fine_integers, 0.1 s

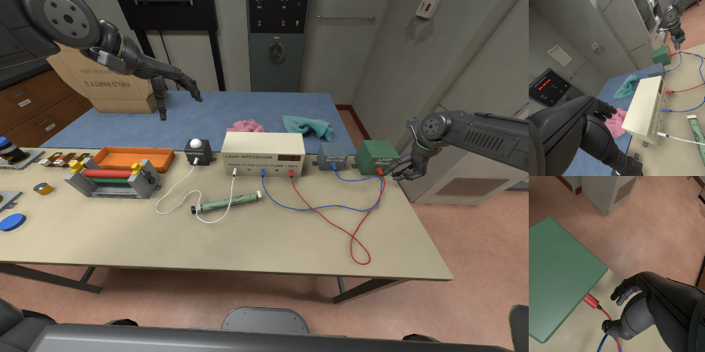R 558 -422 70, 1 55 -83, -1 -83 -55, 31, tips 12 18 105, 20 61 105, 6 61 105, -9 34 55, -18 33 50. L 526 215 316, 4 -8 -100, -78 62 -8, 81, tips 13 10 103, 18 -89 104, 3 -90 105, -11 -90 102, -24 -88 86. Base. Camera 133 3 522, 66 3 -75, 4 -100 0
55759,-42219,7029,-25560,226,-70,3115,1240,1755,10456,2016,6126,10526,565,6134,10511,-860,3414,5523,-1807,3300,4995,52639,21550,31623,-13692,28186,-1383,8060,1265,1034,10330,1775,-8904,10425,334,-8953,10525,-1055,-9012,10210,-2366,-8788,8574,0,0,0

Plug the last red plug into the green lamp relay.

50790,-41997,11348,-26659,-2250,525,3488,1244,1570,10457,2015,6246,10525,564,6255,10510,-862,3415,5542,-1747,3312,4941,52581,21541,31657,-13692,28177,-1397,8060,1265,1034,10330,1775,-8904,10425,334,-8953,10525,-1056,-9012,10210,-2366,-8788,8574,13,2,2
